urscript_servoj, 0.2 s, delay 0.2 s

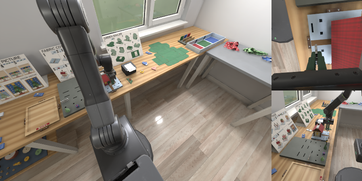R joints 15 40 99 1 42 -106, 467 -176 90, 0 1 -100, 100 0 0, 5. Torso joints 433. Base. Camera -106 -41 706, 51 -33 -80, -54 -84 0
servoj([0.2627, 0.6919, 1.7201, 0.0090, 0.7330, -1.8419])
rq_move(243)
set_torso([0.433])
set_base([0.000, 0.000, 0.0000])

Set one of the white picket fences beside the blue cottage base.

servoj([0.3477, 0.7746, 1.7076, -0.0012, 0.6607, -1.9192])
rq_move(255)
set_base([0.000, 0.000, -0.0001])
